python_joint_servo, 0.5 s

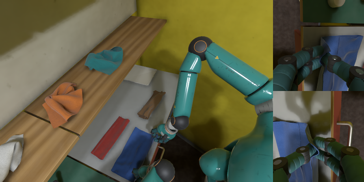R joints 115 43 -126 127 49 -50 -60, 407 -111 866, 41 4 -91, -91 -8 -41, 0, tips 0 -11 145, 12 0 146, -12 -1 146. L joints 79 47 -85 129 -133 87 108, 391 99 868, 43 4 -90, 90 9 43, 0, tips 0 12 146, 12 1 146, -12 0 146. Torso joints 482. Base. Camera 236 279 1659, 40 -58 -71, -86 -50 -7
right.servo_j([2.011, 0.758, -2.196, 2.224, 0.857, -0.873, -1.039])
right.gripper.move(0.000)
right.move_thumb(0.000, -0.011, 0.145)
right.move_index(0.012, 0.000, 0.146)
right.move_middle(-0.012, -0.001, 0.146)
left.servo_j([1.386, 0.821, -1.479, 2.253, -2.316, 1.526, 1.891])
left.gripper.move(0.000)
left.move_thumb(0.000, 0.012, 0.146)
left.move_index(0.012, 0.001, 0.146)
left.move_middle(-0.012, 0.000, 0.146)
torso.move(0.482)
base.move(0.000, 0.000, 0.000)

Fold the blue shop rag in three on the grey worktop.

right.servo_j([2.063, 0.755, -2.166, 1.895, 1.644, -0.731, -1.791])
right.move_thumb(0.000, 0.002, 0.140)
right.move_index(0.012, -0.010, 0.141)
right.move_middle(-0.012, -0.009, 0.141)
left.servo_j([1.455, 0.853, -1.372, 1.955, -1.873, 1.409, 1.534])
left.move_thumb(0.000, -0.002, 0.139)
left.move_index(0.012, 0.009, 0.142)
left.move_middle(-0.012, 0.009, 0.142)
